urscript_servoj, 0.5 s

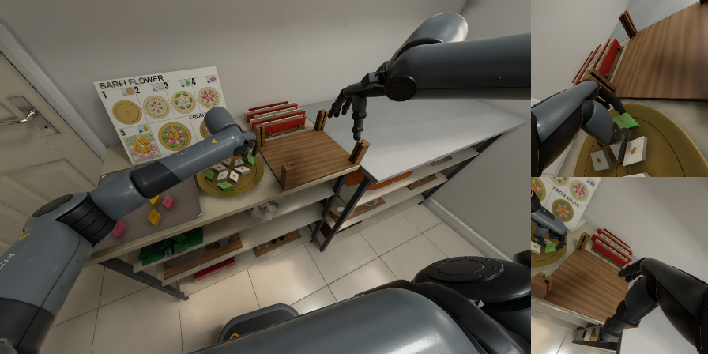R joints 24 134 -18 131 106 -41 39, 498 -347 229, 0 0 -100, 100 0 0, 96, tips 17 -13 122, 29 106 123, 6 107 125, -18 107 121. L joints 66 27 -62 87 51 -62 33, 636 -89 45, 0 0 -100, -78 63 0, 15, tips 16 -22 124, 25 -65 125, 6 -44 66, -13 -41 59. Torso joints 585. Camera 126 -20 498, 65 -17 -74, -25 -97 0
servoj([0.4236, 2.3404, -0.3170, 2.2880, 1.8562, -0.7081, 0.6794]) # right
rq_move(0) # right
set_thumb([0.017, -0.013, 0.122]) # right
set_index([0.029, 0.106, 0.123]) # right
set_middle([0.006, 0.107, 0.125]) # right
set_ring([-0.018, 0.107, 0.121]) # right
servoj([1.1515, 0.4687, -1.0904, 1.5184, 0.8859, -1.0864, 0.5798]) # left
rq_move(214) # left
set_thumb([0.016, -0.022, 0.124]) # left
set_index([0.025, -0.065, 0.125]) # left
set_middle([0.006, -0.044, 0.066]) # left
set_ring([-0.013, -0.041, 0.059]) # left
set_torso([0.585])

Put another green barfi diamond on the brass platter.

servoj([1.1382, 0.4545, -1.1026, 1.5036, 0.8537, -1.0770, 0.6085]) # left
rq_move(253) # left
set_thumb([0.017, -0.031, 0.123]) # left
set_index([0.024, -0.057, 0.123]) # left
